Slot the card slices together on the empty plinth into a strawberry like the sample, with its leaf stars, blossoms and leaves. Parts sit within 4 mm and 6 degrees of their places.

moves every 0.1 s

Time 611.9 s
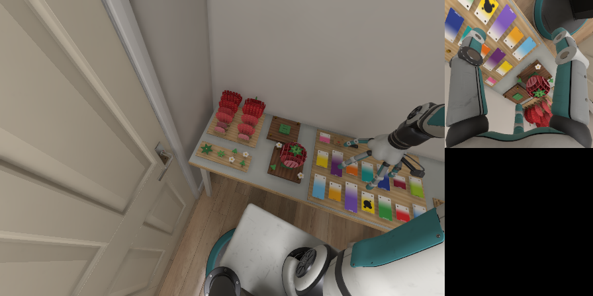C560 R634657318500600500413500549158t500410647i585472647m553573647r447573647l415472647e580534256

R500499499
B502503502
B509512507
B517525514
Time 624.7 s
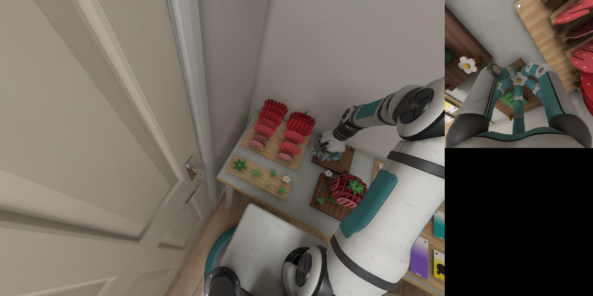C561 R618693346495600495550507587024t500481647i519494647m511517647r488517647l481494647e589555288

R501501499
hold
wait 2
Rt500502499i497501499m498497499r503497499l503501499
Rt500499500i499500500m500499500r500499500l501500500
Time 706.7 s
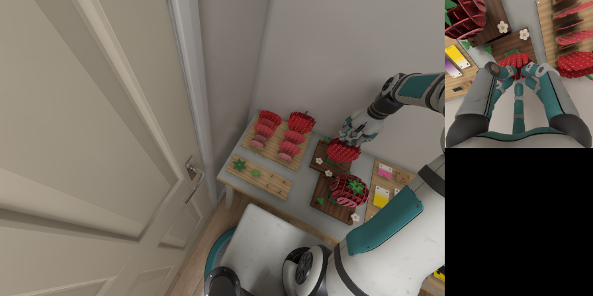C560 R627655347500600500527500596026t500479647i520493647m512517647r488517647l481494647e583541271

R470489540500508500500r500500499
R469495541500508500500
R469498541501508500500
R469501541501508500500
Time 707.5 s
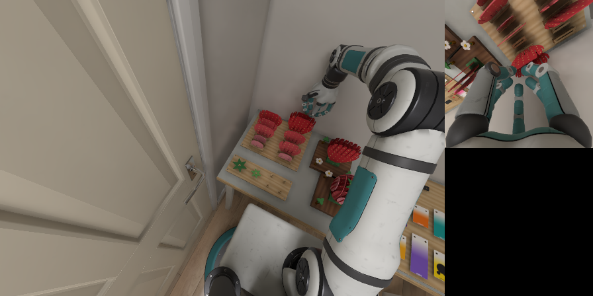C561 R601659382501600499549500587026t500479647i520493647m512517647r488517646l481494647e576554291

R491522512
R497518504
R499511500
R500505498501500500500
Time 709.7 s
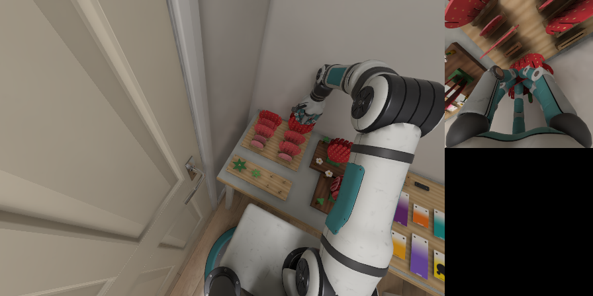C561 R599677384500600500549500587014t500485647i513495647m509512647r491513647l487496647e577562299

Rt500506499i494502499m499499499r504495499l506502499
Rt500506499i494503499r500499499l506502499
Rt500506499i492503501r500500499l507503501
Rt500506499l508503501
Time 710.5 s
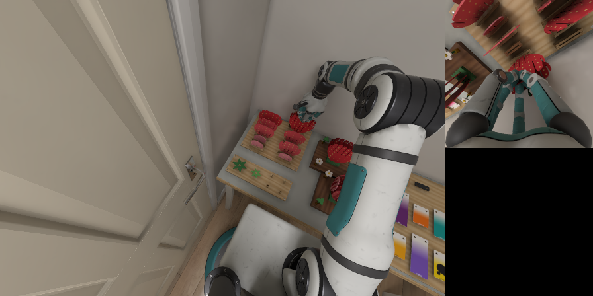C561 R599673383499600500549500587009t500489647i508498649m508512647r493512647l492498649e576560297

R492482486i493502494r503494497
R491489483m497495497
R492497483499499499500i493503496l506502496
R494502488
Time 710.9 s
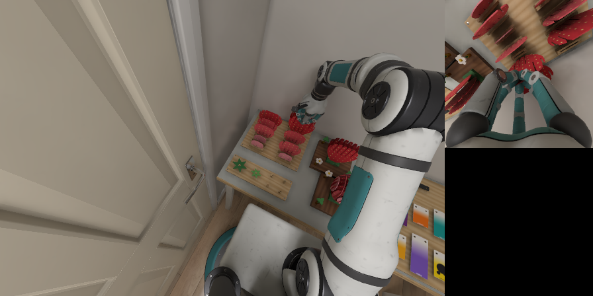C561 R595669377501600500549500587009t500490647i509498648m507512647r493512647l491498648e574554292

R497503494500500500500i494503496l506503496
R500502497t500504497
hold
Ri494503496
Rt500504498
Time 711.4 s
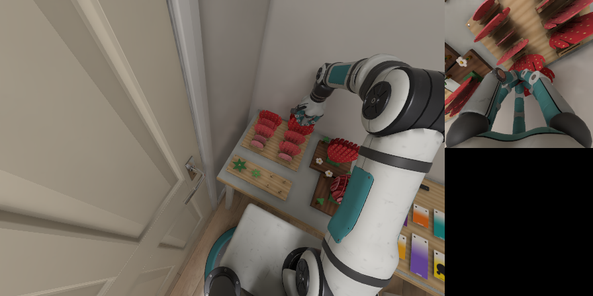C561 R595670376500600500549500587009t500489646i509498648m507512647r493512647l491498647e574554292

R500500499l505503496
R500501500498500501500i495504496
R500502500497501502500t500504498l505503497
R500502500t500503498
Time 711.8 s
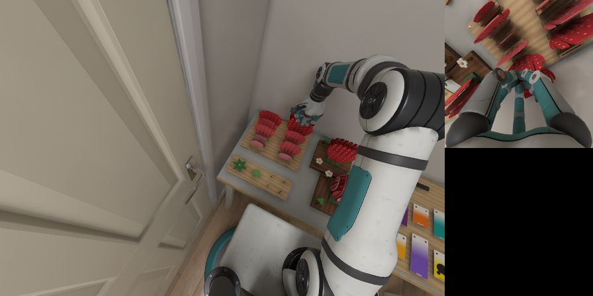C561 R595671376499600497549503587009t500489646i509498647m507512647r493512647l491498647e574555293

R500503499i495504497
R500503499l505504497
R500503499
R501504499
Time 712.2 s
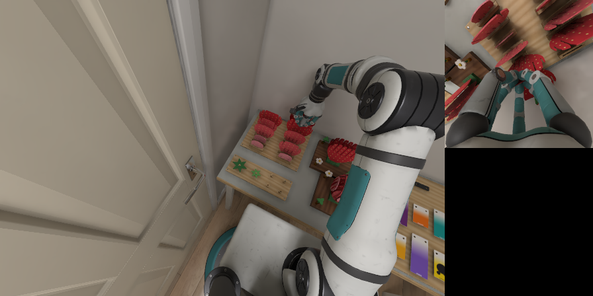C561 R595673376499600497550503587009t500489646i509498647m507512647r493512647l491498647e574556294

R501505498l504504497
R500505498
hold
Ri496504497
hold
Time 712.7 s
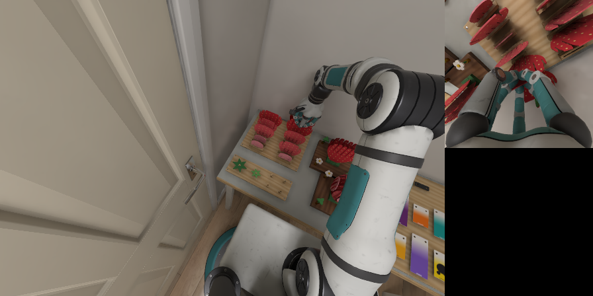C561 R595674376499600497550503587009t500489646i509498647m507512647r493512647l491498647e574557294

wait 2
Rt500502498
R501497498
R501495498
R500493499l503504497
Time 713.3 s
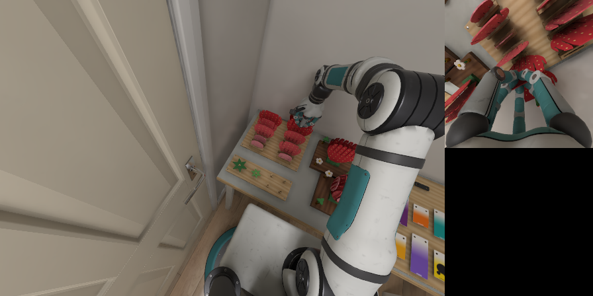C561 R595674376499600497550503587010t500489645i509498647m507512647r493512647l491498647e574556294

R500493499
hold
R501498499
Ri496505497
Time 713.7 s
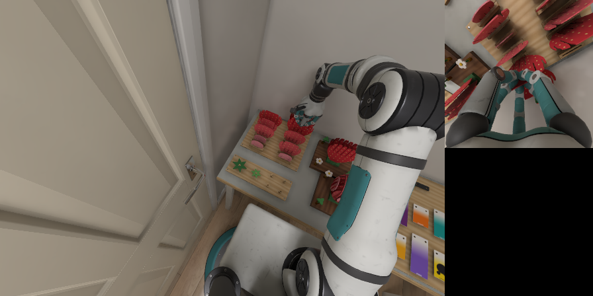C561 R595672376499600497550503587010t500489645i509498647m507512647r493512647l491498647e574556293

hold
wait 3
R500500497501499500500
R499502497502499500500
R500503497502500499500
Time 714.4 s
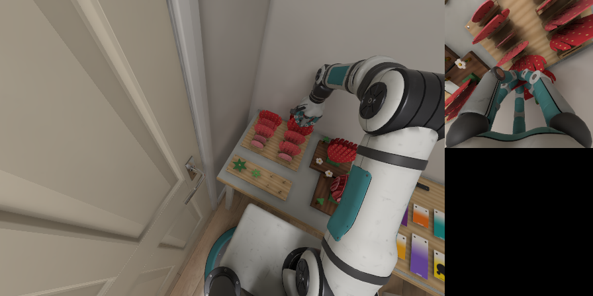C561 R595673376499600499549502587010t500489645i509498647m507512647r493512647l491498647e574555293

R500503498
R500503499
R500503499i497505497
R501504498
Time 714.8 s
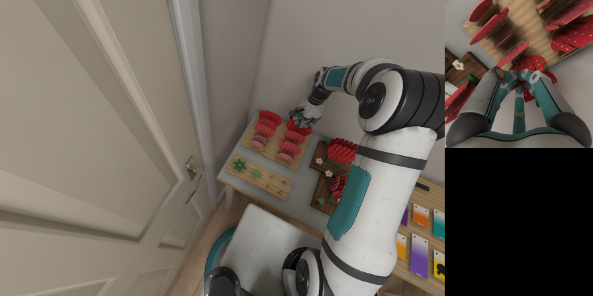C561 R595674376500600499549501587010t500489645i509498647m507512647r493512647l491498647e574555293

R501505498
R500505498l503504498
hold
hold
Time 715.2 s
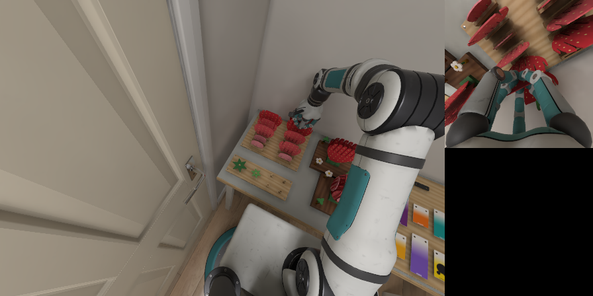C561 R595676376500600499549501587010t500489645i509499647m507512647r493512647l491498646e574556294

hold
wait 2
R501497499
R501494499
R500493499
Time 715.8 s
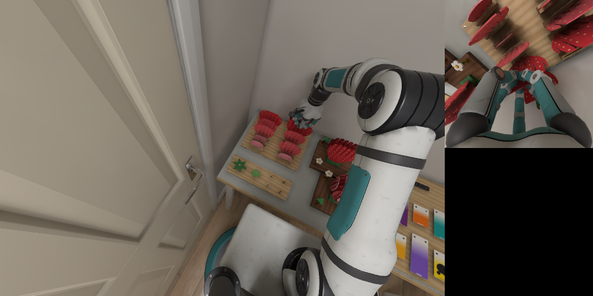C561 R595675376500600499549501587010t500489645i509499647m507512647r493512647l491498647e574556294

R500493498
hold
Rt500502499
hold
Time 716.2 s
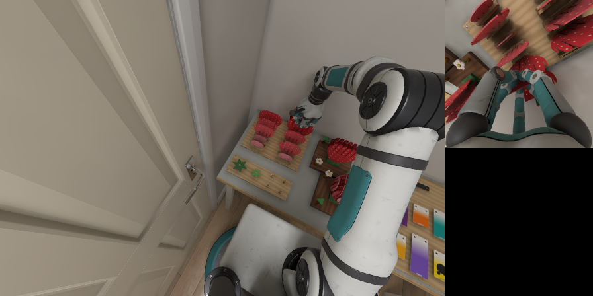C561 R595674376500600499549501587010t500489645i509499647m507512647r493512647l491498647e574555293

hold
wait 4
R501500500501499500500
R501502501
R501503500
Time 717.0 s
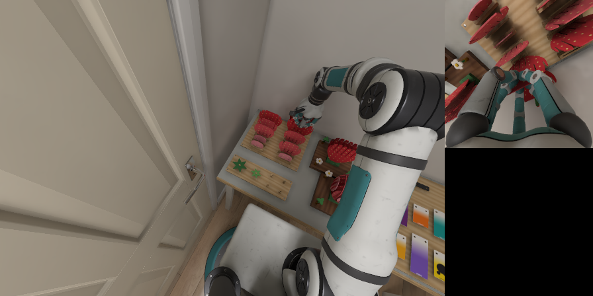C561 R595675376500600500548500588010t500489645i509499647m507512647r493512647l491498647e574555293

R500503499
R500503498
R500503498
R501504499
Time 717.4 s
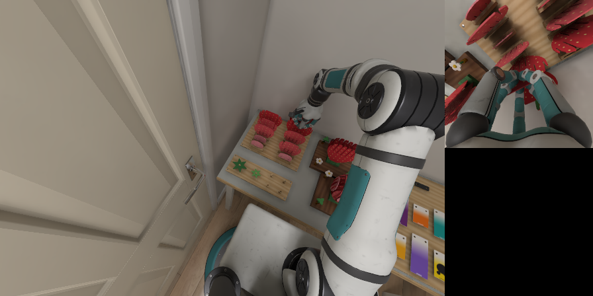C561 R595676376500600500548500588010t500489645i509499647m507512647r493512647l491498647e574556294

R501504499
R500502499
hold
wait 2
Rl503505498
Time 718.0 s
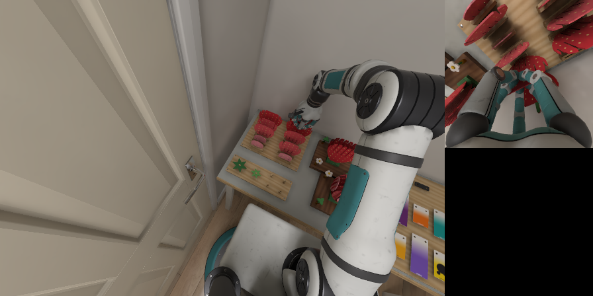C561 R595678376500600500548500588010t500489645i509499647m507512647r493512647l491498647e574557295

hold
Rt500501499i497504498m498494497r502494497l502504498
Rt500498499i502503499m500497498r500497497l498503499
Rt500492500i509501500m503501499r497501499l491500500
